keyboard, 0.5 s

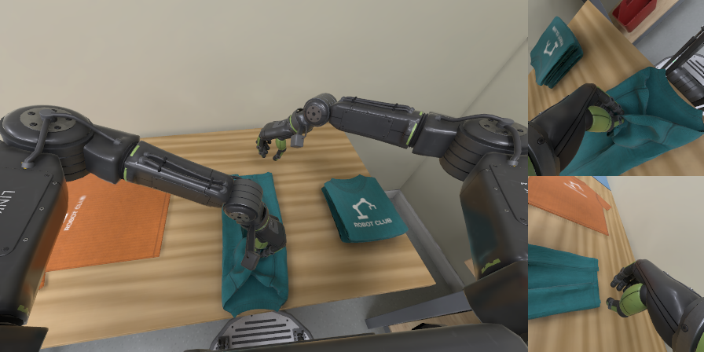R 19 462 472, -7 100 5, -91 -8 41, 22, tips 15 29 124, 21 65 125, 4 66 126, -12 66 121, -28 68 109. L -11 547 200, -36 93 -3, -93 -37 -7, 0, tips 16 -41 125, 23 -54 126, 3 -48 126, -13 -47 122, -28 -49 110. Base. Head -5 50. Camera 593, 0 77 64, 100 0 0

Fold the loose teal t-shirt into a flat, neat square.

R> w1 e1 z14 thumb 0 -7 0 index 0 6 0 middle 0 6 0 ring 0 6 0 little 0 6 0 L> d5 f4 w1 i1 q1 l5 z9 thumb -2 35 8 index 2 -24 5 middle -1 -22 3 ring -1 -18 1 little -1 -19 1
